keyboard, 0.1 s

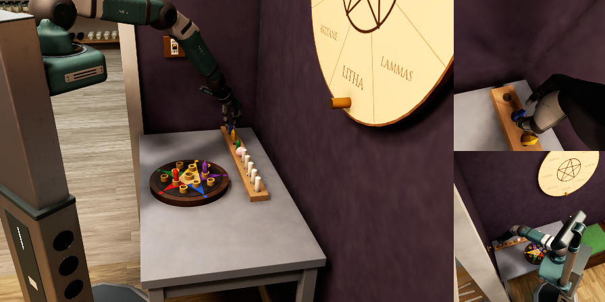R 25 711 1616, -6 100 1, 75 4 66, 16, tips 15 25 125, 15 69 125, 6 43 74. Base. Camera 782, 0 46 89, 100 -1 0

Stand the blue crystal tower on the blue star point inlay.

> f5 x8 thumb 0 3 0 index 0 -2 0
